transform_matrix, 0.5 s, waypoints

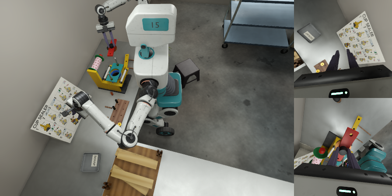R 381 -232 266, -8 33 -94, -97 -23 1, 32. L 483 380 309, 50 1 -86, 75 -50 43, 31. Base. Camera -50 710 1209, 11 -45 -89, -99 -6 -9
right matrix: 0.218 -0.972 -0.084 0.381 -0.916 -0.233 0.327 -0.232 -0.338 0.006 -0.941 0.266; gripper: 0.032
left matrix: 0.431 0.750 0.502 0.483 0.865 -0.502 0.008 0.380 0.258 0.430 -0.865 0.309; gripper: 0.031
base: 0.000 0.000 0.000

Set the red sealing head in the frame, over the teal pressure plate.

right matrix: 0.111 -0.992 -0.053 0.365 -0.931 -0.122 0.343 -0.127 -0.347 0.012 -0.938 0.323; gripper: 0.000
left matrix: 0.431 0.749 0.502 0.483 0.865 -0.503 0.007 0.380 0.258 0.431 -0.865 0.309
